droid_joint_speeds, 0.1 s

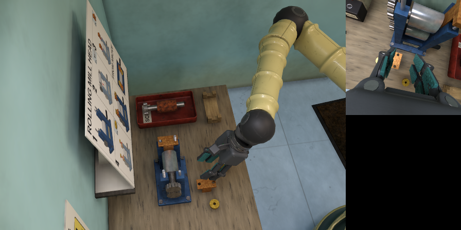R joints 136 82 59 129 -104 -85 -115, 620 -454 120, 48 -17 -86, -34 -94 0, 47. Torso joints 415. Camera 898 -49 1143, -22 -51 -84, -89 45 -4

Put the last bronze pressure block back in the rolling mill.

[-0.09, -0.04, -0.09, 0.06, -0.12, 0.12, 0.14, 0.58, 0.000]
